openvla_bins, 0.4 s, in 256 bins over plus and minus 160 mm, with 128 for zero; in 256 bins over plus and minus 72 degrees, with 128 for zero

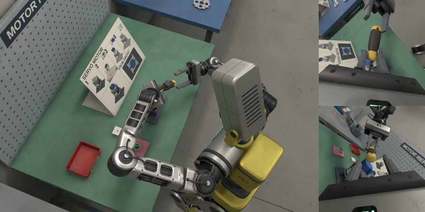R 87 -121 1460, -83 43 -35, -16 -79 -59, 63. L 0 -73 1419, 24 -22 95, 41 90 10, 26. Base. Camera 1442, 4 -49 -87

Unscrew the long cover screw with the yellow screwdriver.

127 129 129 127 128 128 146 128 127 128 128 128 128 38 128 128 128
